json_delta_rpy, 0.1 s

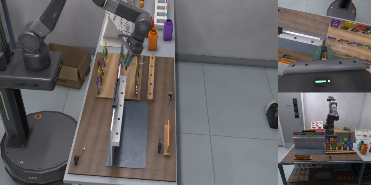R 561 -135 253, -32 -14 -94, -30 95 -4, 17. Base. Camera 651 -1558 1375, -1 73 -68, 100 5 4

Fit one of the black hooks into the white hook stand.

{"arm": {"position": {"x": -1.6, "y": -15.0, "z": -3.3}, "rotation": {"roll": 0.7, "pitch": -1.0, "yaw": -3.9}, "grip": 0.08}}
